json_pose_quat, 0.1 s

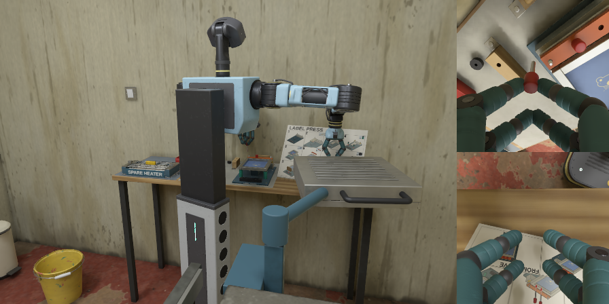R 406 -380 1030, 0 0 -100, -35 94 0, 21, tips 19 -18 131, 19 18 131, -19 18 131, -19 -18 131. L 482 169 1013, -20 7 -98, -32 -95 -1, 8, tips 19 10 130, 19 -14 131, -19 -5 128, -19 5 127. Base. Camera -1067 -851 1426, 78 58 -25, 59 -81 -2
{"right": {"position": [0.406, -0.380, 1.030], "rotation": [0.000, -0.178, 0.984, 0.002], "gripper": 0.021, "thumb": [0.019, -0.018, 0.131], "index": [0.019, 0.018, 0.131], "middle": [-0.019, 0.018, 0.131], "ring": [-0.019, -0.018, 0.131]}, "left": {"position": [0.482, 0.169, 1.013], "rotation": [0.020, -0.981, 0.160, 0.105], "gripper": 0.008, "thumb": [0.019, 0.010, 0.130], "index": [0.019, -0.014, 0.131], "middle": [-0.019, -0.005, 0.128], "ring": [-0.019, 0.005, 0.127]}, "base": [0.000, 0.000, 0.000]}

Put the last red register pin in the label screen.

{"right": {"position": [0.406, -0.381, 1.030], "gripper": 0.020, "thumb": [0.018, -0.018, 0.131], "ring": [-0.019, -0.017, 0.131]}, "left": {"position": [0.488, 0.102, 1.027], "rotation": [0.011, -0.988, 0.113, 0.106], "gripper": 0.000, "thumb": [0.019, -0.017, 0.113], "index": [0.019, 0.028, 0.098], "middle": [-0.019, 0.028, 0.101], "ring": [-0.019, -0.028, 0.100]}}
